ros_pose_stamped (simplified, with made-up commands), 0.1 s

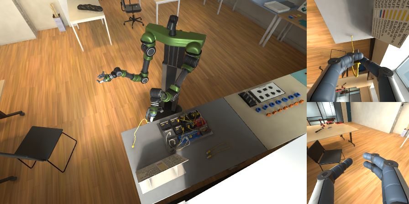R 464 -632 348, 16 -93 -34, -98 -19 8, 25, tips 0 -21 146, 12 20 147, -12 20 147. L 760 90 449, 35 -21 -91, 80 57 18, 0, tips 0 10 144, 12 3 140, -12 -14 146. Base. Camera 1305 391 1520, -54 -25 -80, -41 91 -1
right_pose: {position: {x: 0.4637, y: -0.6324, z: 0.3480}, orientation: {x: 0.648, y: -0.502, z: 0.421, w: 0.389}}
right_gripper: {position: 0.0245}
right_thumb: {thumb_x: 0.0000, thumb_y: -0.0213, thumb_z: 0.1457}
right_index: {index_x: 0.0115, index_y: 0.0203, index_z: 0.1466}
right_middle: {middle_x: -0.0115, middle_y: 0.0204, middle_z: 0.1465}
left_pose: {position: {x: 0.7597, y: 0.0898, z: 0.4489}, orientation: {x: 0.464, y: 0.860, z: -0.010, w: 0.211}}
left_gripper: {position: 0.0000}
left_thumb: {thumb_x: 0.0000, thumb_y: 0.0099, thumb_z: 0.1445}
left_index: {index_x: 0.0115, index_y: 0.0032, index_z: 0.1401}
left_middle: {middle_x: -0.0115, middle_y: -0.0143, middle_z: 0.1456}
base: {forward: 0.0000, left: 0.0000, turn_left: 0.000}

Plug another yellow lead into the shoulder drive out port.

right_pose: {position: {x: 0.4636, y: -0.6321, z: 0.3483}, orientation: {x: 0.648, y: -0.501, z: 0.421, w: 0.389}}
right_thumb: {thumb_x: 0.0000, thumb_y: -0.0221, thumb_z: 0.1452}
right_index: {index_x: 0.0115, index_y: 0.0209, index_z: 0.1464}
right_middle: {middle_x: -0.0115, middle_y: 0.0209, middle_z: 0.1469}
left_pose: {position: {x: 0.7247, y: 0.1009, z: 0.3862}, orientation: {x: 0.479, y: 0.849, z: -0.024, w: 0.220}}
left_thumb: {thumb_x: 0.0000, thumb_y: -0.0092, thumb_z: 0.1353}
left_index: {index_x: 0.0115, index_y: 0.0067, index_z: 0.1381}
left_middle: {middle_x: -0.0115, middle_y: 0.0159, middle_z: 0.1290}
base: {forward: 0.0001, left: -0.0001, turn_left: 0.000}
